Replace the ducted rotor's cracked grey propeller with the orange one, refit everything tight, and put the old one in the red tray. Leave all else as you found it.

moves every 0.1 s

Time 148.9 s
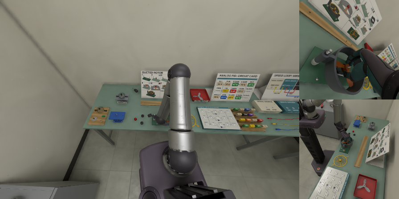C552 R536704361522597504529490595032t515522624i524568625m505568625r490542557l478541551e534571344 E490552

R501481499t500493500i499515500m501516501r500499505l500499504
R499468499t500498500i500505500m501505501r500499504l500499503e503467478
R492454499500498500500t500502500i500498500m500499500r500500506l500501504
R482447500499496501500i500497500m500497500l501499504
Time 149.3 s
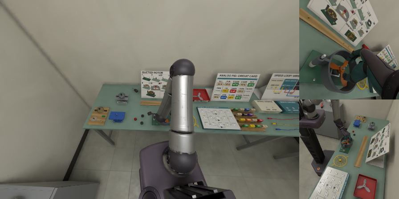C552 R535695361522597504528490595044t515518624i524576625m506577625r490540563l478540557e534562339 E490552

R463455500498492501500m500498500r500500504l501499504
R444469500497488502500
R431483501496482503500
R425492502495477504500
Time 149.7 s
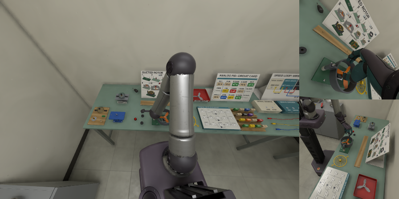C552 R521685362520598503518493598042t515518624i524575625m506575625r490540566l479539559e528550328 E490552

R424497501494471505500
R424498501493467506500e491499498
R424499501494463506500e496502501
R424500501494462507500e499506506
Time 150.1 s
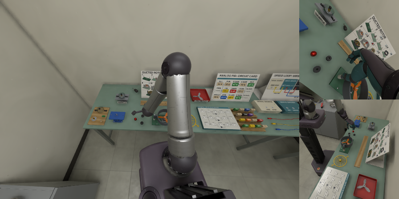C552 R497685363514599502486500599042t515518624i524575625m506575625r490540566l479539560e523549327 E490552

R425505501495461507500e501514514
R429513502495461507500
R440530502496464507500
R454546501497468507500
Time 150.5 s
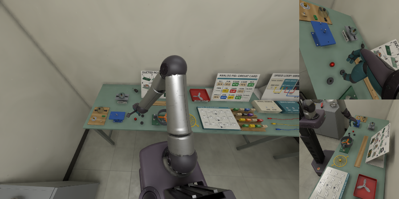C552 R472690364506600501443503582042t515518624i524575625m506575625r490540566l479539560e523555332 E490552

R471555501498474506500
R484555500499479505500
R493547500500485504500
R498537499500489503500
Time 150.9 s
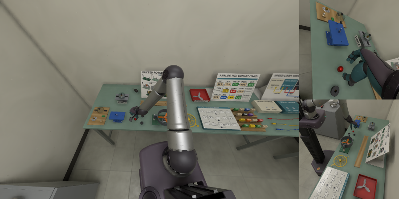C552 R466706364502600500426501568042t515518624i524575625m506575625r490540566l479539560e528574346 E490552

R500525499
R501516499
hold
hold
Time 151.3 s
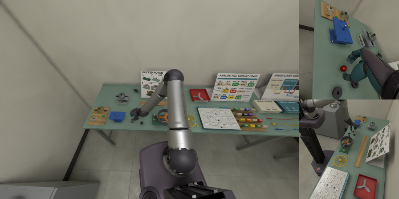C552 R466711364501600500424501565042t515518624i524575625m506575625r490540566l479539560e531582349 E490552

hold
hold
R501506498t500504500i500496500m500495500
R502512497
R502517497t500504500i500496500m500495500
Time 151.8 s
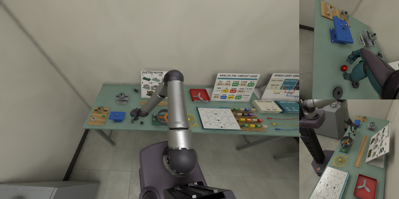C552 R466713364500600500424500565036t515521624i524572625m506571625r490540566l479539560e531584350 E490552

R501518498t500504500i500496500m500495500
R501514498t500504500i500496500m500495500
R501509498t500504500i500496500m500495500e505513504
R501504499t500504500i500496500m500495500e507509503
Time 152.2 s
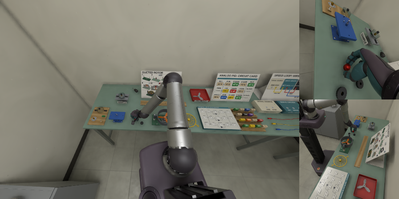C552 R466718363501600500424500565026t515525624i524568625m506565625r490540566l479539560e532589352 E490552

Rt500504500i500496500m500495500e506505502
Rt500504500i500496500m500495500
Rt500499500i500496500m500500499
Ri500496500m500501499
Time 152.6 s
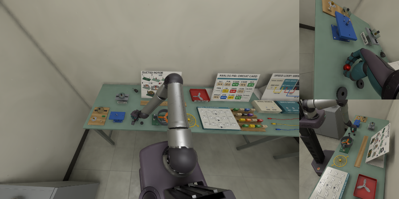C552 R466718363500600500424500565021t515527625i524563625m506563626r490540566l479539560e533590352 E490552

Ri500496500
Rt500504499i500500499m500499500
Rt500510498i500499499m500496499r500500499l500500499
Rt501511498i499498499r500500497l501500497
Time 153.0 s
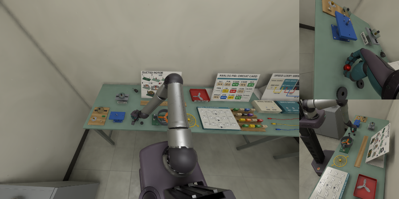C552 R466718363500600500424500565020t515528624i524562625m506563625r490540566l479539559e533590352 E490552

Ri499496499m500496498
R501498499t501510498i499495499m500494498r500500497l501500497
R501491499t500511497i499494498r500500497l500500497
R501481499500499501500t500512497m499493498r500500497
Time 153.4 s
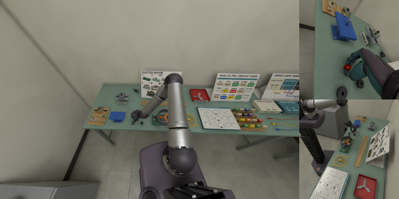C552 R466718363500600500424500565018t516529624i524561625m507563625r490540562l479539556e533590352 E490552

R501464499500495501500r500500497l500500498
R502448500500488501500t501513496r500500497l500501498
R507435499500475500500i499494499m500493497
R515429498500461500500r500501498l500501498
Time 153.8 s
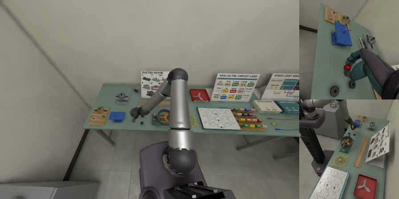C552 R466707363499600500419499559018t515529624i523561625m506562625r490540559l479540553e537578347 E490552

R532435497500446499500t501515496i499493498m500492496l500501499
R550445498500434499500t501516495i499492497m500491496l500501499e595504476
R567463500500426499500r499501499l500501499e591527483
R578479500500422500500e572539490
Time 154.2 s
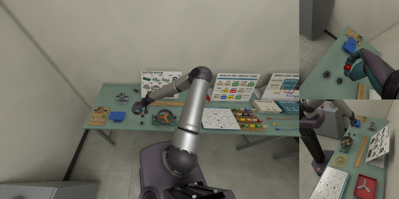C552 R477687362501600500400501497017t515529624i524560625m506562625r490541557l478541551e561573340 E490552

R583490500500421501500i499493498r499501499
R585496499499420501500
R584498498499420500500
R584500497498420499500
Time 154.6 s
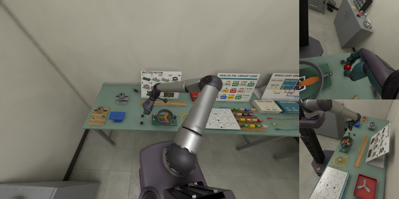C552 R499685362500600502428501431017t516529624i524560625m507562625r490542556l478541551e574583339 E490552

R583501497498420499500
R580504498498421498500
R569513498498428498500
R555522498499437498500e495505505
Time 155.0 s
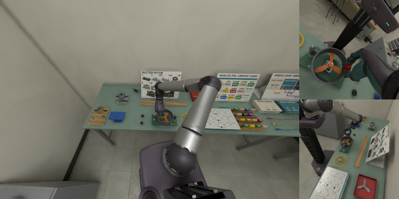C552 R526686361499600501513502401017t515529624i524560625m507562625r490542556l478541551e573584339 E490552

R536528499499452498500
R519528499499466499500
R508523499499480499500
R502516499
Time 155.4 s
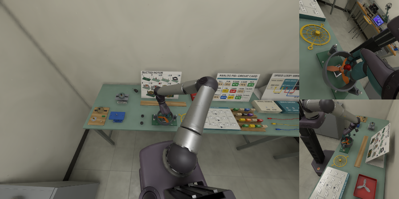C552 R535694361499600500554500416017t515529624i524560625m507562625r490542556l478541551e571587341 E490552

R500509499
hold
hold
hold
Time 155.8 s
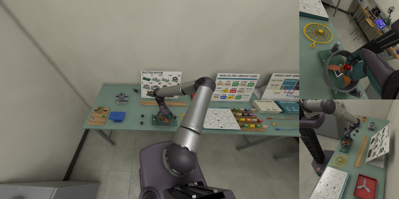C552 R535697361500600500557500418017t515529624i524560625m507562625r490542556l478541551e570589342 E490552

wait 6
R500501499
R501503499
R501505499
R501507500
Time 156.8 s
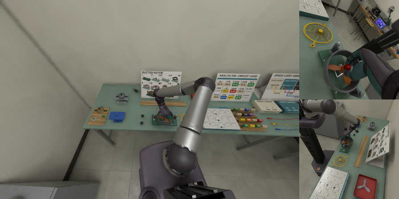C552 R535698361500600500557500418017t515529624i524560625m507562625r490542556l478541551e570589343 E490552

R501508500
R500508500
R500507499
R500505499501501500500
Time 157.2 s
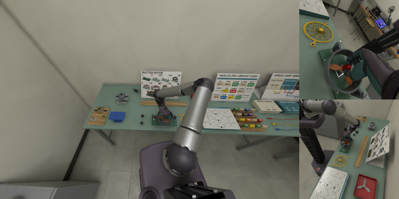C552 R535700361500600500557500418017t516529624i524560625m507562625r490542556l478541551e570591343 E490552

R500503499501511500500
R500501499501525500500e513507495
R500501499500545500500
R500501498500561501500
